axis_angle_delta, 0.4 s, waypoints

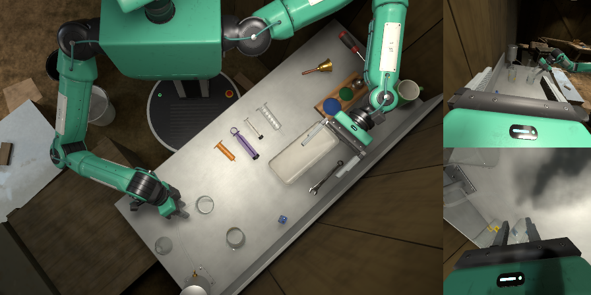R 578 23 67, 35 48 -81, -76 -35 -54, 37. L 443 426 319, 68 -72 -18, -73 -68 -4, 110. Camera 555 158 1091, -18 0 -98, 2 100 0

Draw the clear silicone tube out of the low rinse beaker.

right position: 0.0 0.0 0.0; gripper: 0.7
left position: 0.0 0.0 0.0; rotation: 0.62 -0.78 0.01 0.1
